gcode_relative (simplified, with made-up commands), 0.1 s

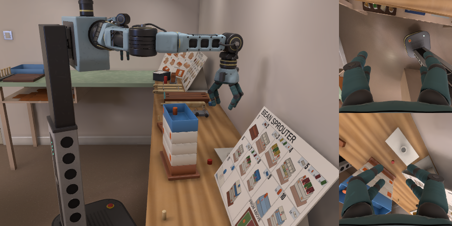R 391 -592 238, -1 1 -100, 44 -90 -2, 48, tips 19 -32 131, 19 32 131, -19 32 131, -19 -32 131. L 343 308 302, 0 0 -100, -34 -94 0, 112, tips 19 66 131, 19 -66 131, -19 -66 131, -19 66 131. Base. Camera -284 -1367 543, 47 82 -32, 87 -49 1

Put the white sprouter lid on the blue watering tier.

T1 G91 G1 X2.0 Y-2.1 Z-27.2 A-0.2 B0.0 C-7.1 S48.5
